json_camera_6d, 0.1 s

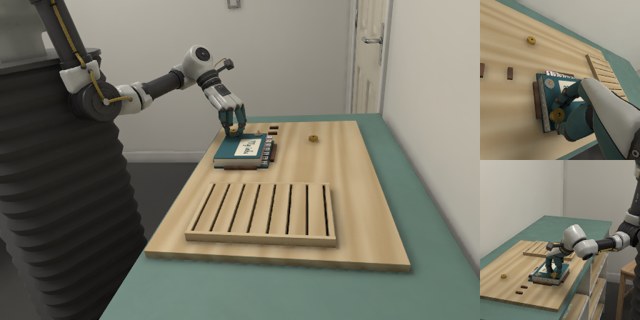R -17 -85 989, 10 90 42, 70 24 -67, 14, tips 6 32 123, 24 59 125, 8 62 125, -10 41 57, -21 41 52. Base. Camera 404, -9 -90 -43
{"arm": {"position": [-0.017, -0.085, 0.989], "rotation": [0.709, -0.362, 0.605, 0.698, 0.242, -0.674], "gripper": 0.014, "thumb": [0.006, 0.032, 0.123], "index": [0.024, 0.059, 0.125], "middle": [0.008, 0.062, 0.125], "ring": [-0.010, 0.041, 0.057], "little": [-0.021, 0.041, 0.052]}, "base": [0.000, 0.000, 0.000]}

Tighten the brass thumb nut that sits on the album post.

{"arm": {"position": [-0.018, -0.085, 0.989], "rotation": [0.710, -0.358, 0.606, 0.698, 0.244, -0.673], "gripper": 0.000, "thumb": [0.019, 0.054, 0.115], "index": [0.022, 0.049, 0.121], "middle": [0.006, 0.050, 0.120], "ring": [-0.010, 0.042, 0.057], "little": [-0.021, 0.041, 0.051]}, "base": [0.000, 0.000, 0.000]}
